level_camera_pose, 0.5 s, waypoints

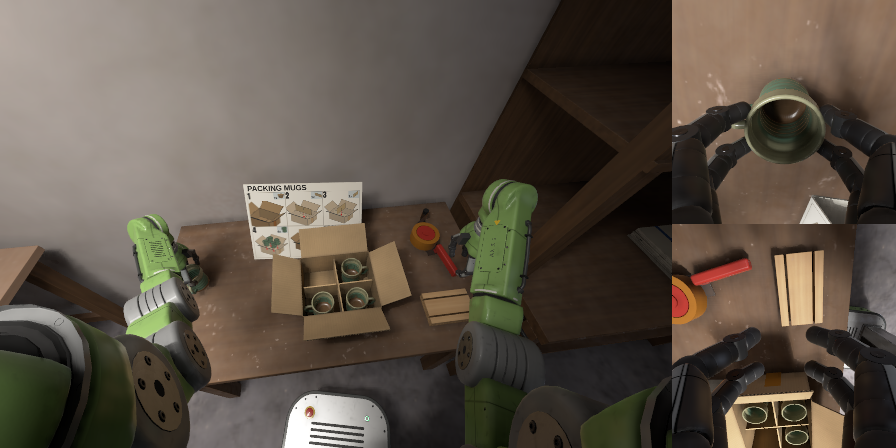R 355 638 361, 1 100 0, 6 0 -100, 40, tips 18 -28 147, 18 28 146, -18 28 146, -18 -28 146. L -504 814 415, 0 100 0, -21 0 98, 60, tips 18 38 146, 18 -37 146, -18 -37 146, -18 38 147. Base. Head 5 52. Camera 897, 0 79 61, 100 0 0
R589659340501600500506500400040t500500500i500500500m500500500r500500500 L374703354500600500479500598060t500500500i500500500m500500500r500500500 B500500500 E500500

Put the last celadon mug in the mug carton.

R589660340501600500506500400040 L374697354499600500481500598045t500488498i500518496m500517497r500482496
